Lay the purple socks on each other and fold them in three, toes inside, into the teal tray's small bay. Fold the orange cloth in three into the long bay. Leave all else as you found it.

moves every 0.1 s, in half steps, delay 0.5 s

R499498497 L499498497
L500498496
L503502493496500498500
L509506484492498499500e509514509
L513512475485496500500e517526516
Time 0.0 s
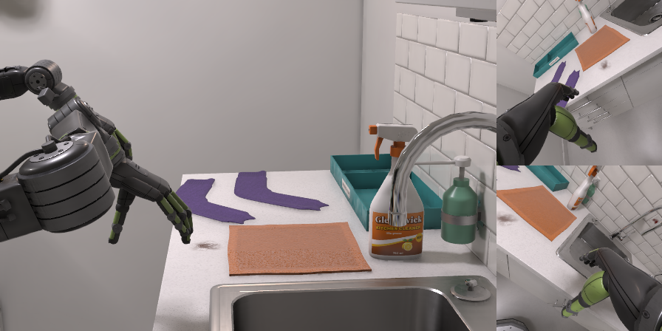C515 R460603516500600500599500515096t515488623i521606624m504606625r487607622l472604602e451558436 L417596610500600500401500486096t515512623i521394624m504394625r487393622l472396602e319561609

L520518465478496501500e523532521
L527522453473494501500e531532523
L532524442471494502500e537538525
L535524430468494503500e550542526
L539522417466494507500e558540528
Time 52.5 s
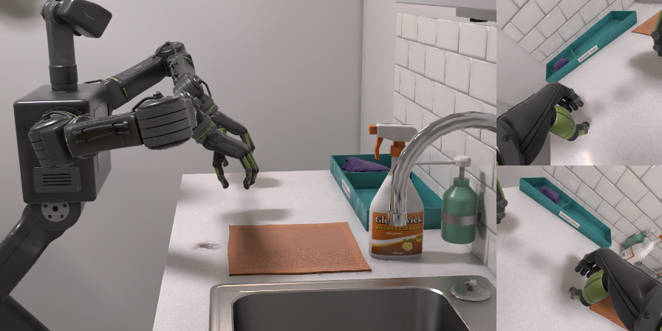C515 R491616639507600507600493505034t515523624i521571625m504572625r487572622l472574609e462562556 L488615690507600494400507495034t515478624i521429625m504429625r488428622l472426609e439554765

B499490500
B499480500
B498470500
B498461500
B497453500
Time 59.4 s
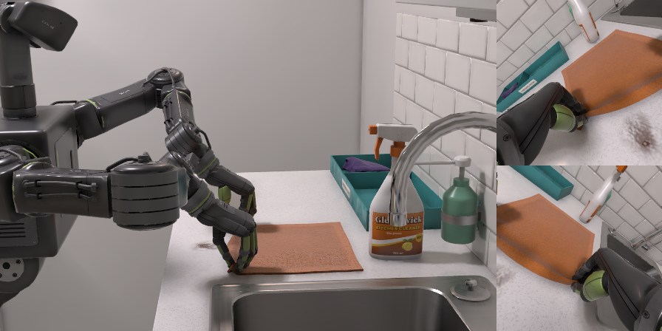C515 R494631555507600507600493504000t515533624i520549625m504547624r487547622l472549609e466572474 L492630606507600494400507496000t516464626i521449626m504450625r488453622l472451609e446564680

R548462501499500506500 L548462501500500504500
R561472501499500506500 L561472501499500506500m501504498
R565488503500500504500 L567490502499500506500
R560510503500500504500 L562512504500500504500
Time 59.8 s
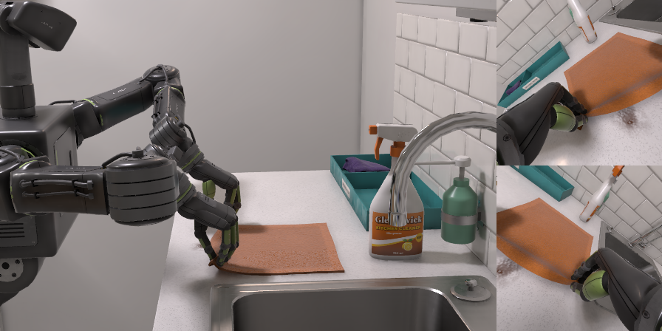C515 R486627554506600508600494504000t516534624i523548625m505547625r487547622l472549609e465570473 L485626605506600493400506496000t516464626i522450625m504450625r488453622l472451609e443563682

R554526502 L551528503
R539532502502500501500t501513496i498494498m500500499r500504500l499504501 L537532501500500500500t500481494i498506498m500500499r500497500l499497500e516512488
R526528501t500502499i499508501m499511501r499513501l498512501 L526530501t499496497i499493500m500490500r499487501l498488501
R513518499t499491500i499518501m499520501r499524502l499519501 L515518500t499510499i500482501m500484501r499476502l499481501
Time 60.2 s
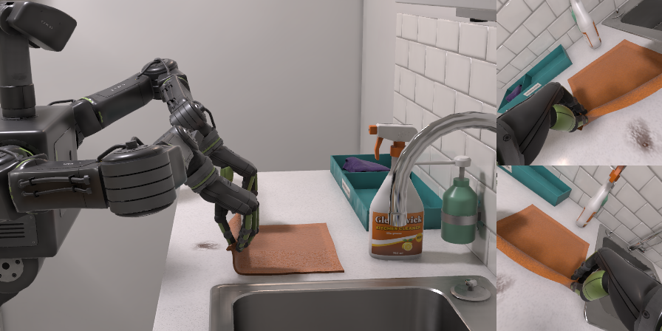C515 R497621555502600507600498504000t516534624i522548625m505547625r487547622l472549609e465566473 L496620606502600493400502496000t516465626i522450625m504452625r488453622l472451609e443558680

R507508499t499488501i500521500m500522501r500516500l501518500 L508508501500500500500t499515499i499482500m500481501r500484500l501481500
R509498500500500500500t499489501i499517499m500513500r502507498l501510499 L508496501t500515500i499484499m500486500
R513490501499500502500t500495500i500509499m500506500r501505499l502507499 L513490501t500507500i499493499r501495498l502493499
R525480502501500503500l501504499e504486511 L524482500499500502500t500502500
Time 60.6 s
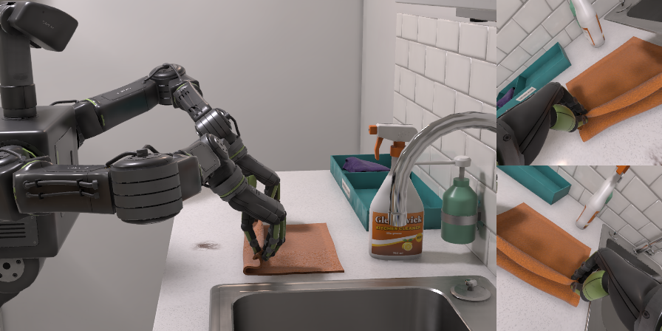C515 R508627555499600507600501504000t516534624i522549625m504548625r487549622l472551610e466570475 L507626606500600493400499496000t516464626i522449626m504450625r487451622l472449609e448561677

R539474502500500504500r500504500 L538474499500500504500
R556474501500500504500 L556474501499500506500t500499500i500501500
R574478502500500504500i500499500 L573480504499500506500
R586486503500500504500 L583488504500500504500
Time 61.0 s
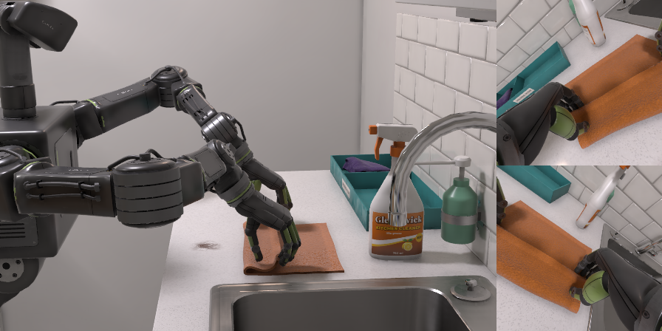C515 R511628555499600507600501504032t515523625i521571626m504570626r488567621l472570610e467571475 L510627606499600493400499496033t515477624i521429626m504430625r487432622l472429610e449562676

R592494504500500504500 L589494502501500503500e536512448
R575498503 L574498502499500502500e529508454
R549496502500500500500 L548498501
R524496500 L522496501
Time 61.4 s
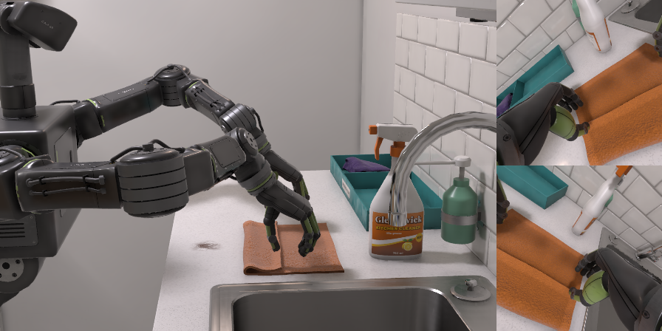C515 R521624556496600507600504504034t515522624i521572625m504571626r488572622l473574609e468569478 L520623607495600493400495496034t515478624i521429625m504428625r488428621l473426609e451561672

hold
L497496501
hold
hold
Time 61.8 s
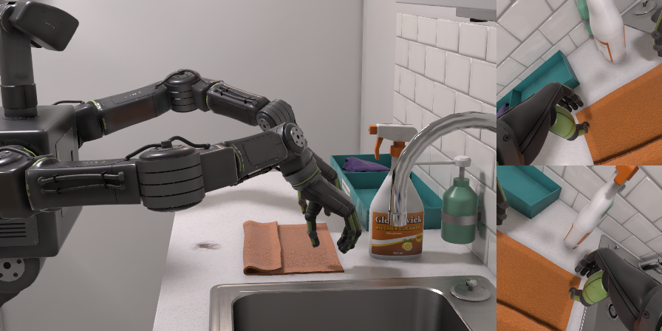C515 R540623556492599507600508504034t515522624i521571625m504571626r488572622l473574609e473569488 L538622607492599493400492497034t515478624i521429625m504428625r488428621l473426609e458563662

hold
R497502501 L498502499
R497514501 L500514500
R497524501 L502524501
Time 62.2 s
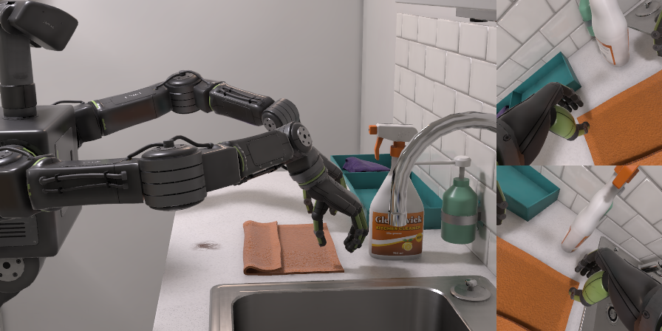C515 R542623557492599507600507504034t515522624i521571625m504571626r488572622l473574609e474570490 L539622607493599492400493497034t515478624i521429625m504428625r488428621l473426609e460564661

R497528501 L502526501
R497526501 L502522501
R497520501 L500516500
R497512501 L498512499503500499500
R497508501 L497508501
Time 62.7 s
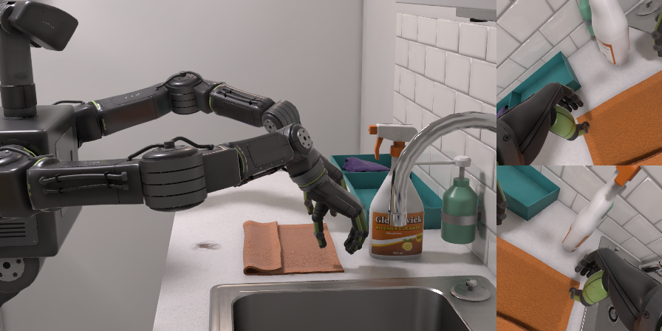C515 R542624557492599507600507504034t515522624i521571625m504571626r488572622l473574609e474571490 L540623607493599492400493497034t515478624i521429625m504428625r488428621l473426609e460565660

R497506501 L497506501500500500500
R497504501 L497504501
R497504501 L498504499
R496504498 L496504498
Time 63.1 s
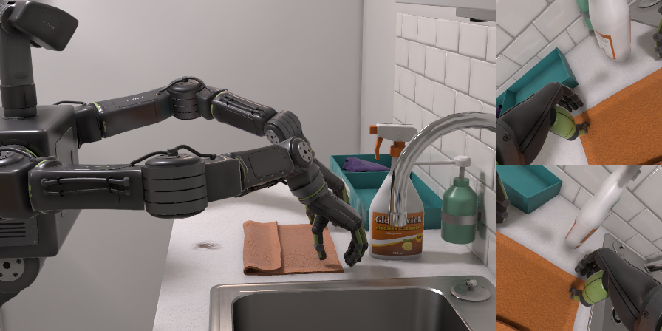C515 R542630557492599507600507504034t515522624i521571625m504571626r488572622l473574609e474573490 L541629608493599492400493496034t515478624i521429625m504428625r488428621l473426609e461568660

R496504500t500504500i500495500m500495500r500495500l500495500 L496506498t500495500i500505500m500504501r500505500l500505500
R494504499500502500500 L494506499
R492504499t500504500i500495500m500495500r500495500l500495500 L492504499t500495500i500505500r500505500l500505500
R492504499t500504500i500495500m500495500r500495500l500495500 L489504500t500496500i500505500m500504500r500505500l500505500
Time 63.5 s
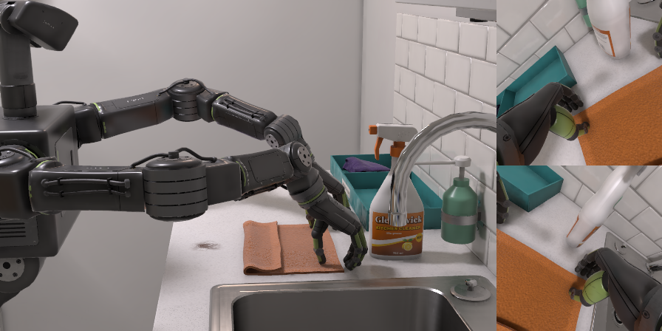C515 R541632557493599507600507504034t515522624i521571625m504571626r488572622l473574609e474574490 L541631608493600493400493496034t515478624i521429625m504428625r488428621l473426609e461569660

R492504499t500504500i500495500r500495500l500495500 L489506500t500496500i500505500m500505500l500505500
R492504499t500504500i500494500m500496500r500495500l500495500 L491504500t500496500i500505500r500505500l500505500
R492504499t500504500i500494500m500496501r500495500l500495500 L491504500t500496500i500505500m500504501r500505500l500505500
R492504499t500504500i500494500m500496501r500495500l500495500 L489504500t500496500i500505500m500504501r500505500l500505500
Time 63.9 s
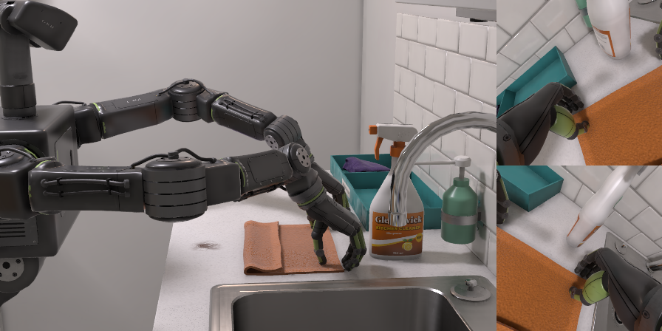C515 R541632557493600507600507504028t515525624i521567625m504568625r488568622l472570609e474574490 L541631608494600493400493496027t515474624i521433625m504431625r488432621l473430609e461569660

R492504499t500504500i500494500m500496501r500495500l500495500 L489506500t500496500i500505500m500504500r500505500l500505500
R491504500t500504500i500494499m500495500r500495500l500495500 L491506500t500496500i500506500m500505500r500505500l500505500
R489506500t500505500i500493499m500495500r500495500l500495500 L491506500t500496500i500506500m500504500r500505500l500506500
R490504498t500505500i500494499m500495500r500495500l500495500 L491506500t500496500i500506499m500504500r500505500l500506500
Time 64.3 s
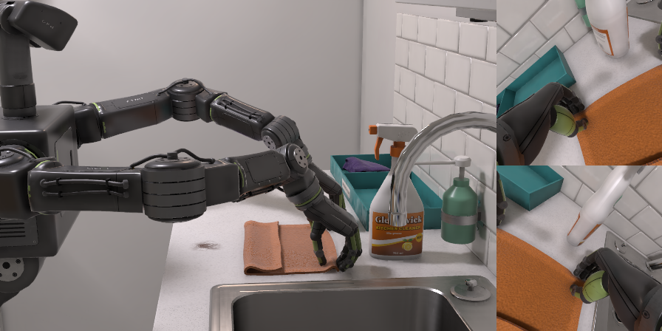C515 R540633557493600507600507503018t515529624i521561626m504562625r488562622l472564609e474574489 L539631608494600493400493496017t515469624i521439625m504436625r488437621l473436609e460569661

R492504499t500505500i500494499m500496500r500495500l501495500 L491506500t500496500i500508498m500505500r500505500l500506500
R492506499t500506500i499495499m500495500r500495500l501495500 L489506500t500495500i500505499m500505500r500505500l500505500
R491506500t500502499i499498499m500494500r500495500 Lt500499500i500503499m500505500r500505500
Rt500504499i499497499m500496500 L493506501m500506500
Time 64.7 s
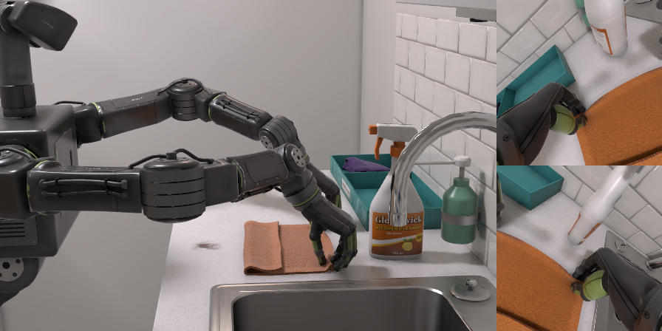C515 R539633557493600507600507503007t515534624i521554626m504556625r488556622l472557609e474574489 L538631607494600493400493496006t515464624i521444626m504442625r488444622l472442609e460568662

R494508499t501512496i499492497m501497498 Lm500507499
Rt501520494i499490496m501497497 Lt500490497i500507498m500502498
Rt502524492i499488495m501496497 Lt501482495i499509497m500502498
R495504498 L494504499t502476492i499512495m501504497
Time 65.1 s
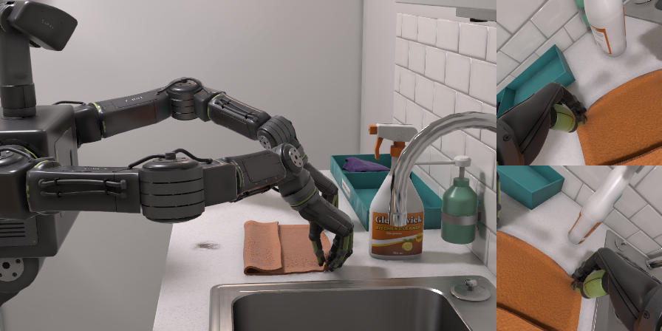C515 R538632557493600507600506503002t515536625i522552626m504552626r488550622l472551609e473574488 L537631607494600493400493496001t515462625i521446627m504446626r488450622l472450610e460568662

R492498499 L494498499
R489488500 L489488500
R483468499 L481468498
R473452497499500497500 L472452499499500497500
